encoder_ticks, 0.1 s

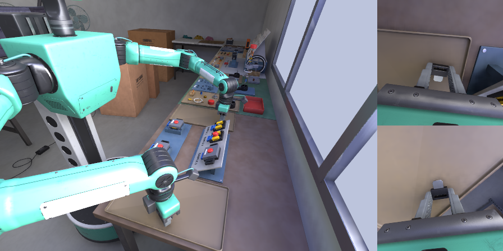R joints 80 56 -91 100 -97 82 -9, 587 -331 19, 0 0 -100, 80 -61 0, 33. L joints 80 36 -88 80 82 -84 39, 684 230 19, 0 0 -100, -8 -100 0, 33. Torso joints 565. Base. Camera 720 -558 521, -23 79 -57, 96 29 3
2960,2685,1013,3180,943,2982,1949,33,2958,2462,1046,2957,2986,1090,2491,33,565,0,0,2048

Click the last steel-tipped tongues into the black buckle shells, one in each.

2964,2686,1015,3183,946,2987,1950,0,2963,2463,1050,2961,2989,1083,2493,24,565,0,0,2048
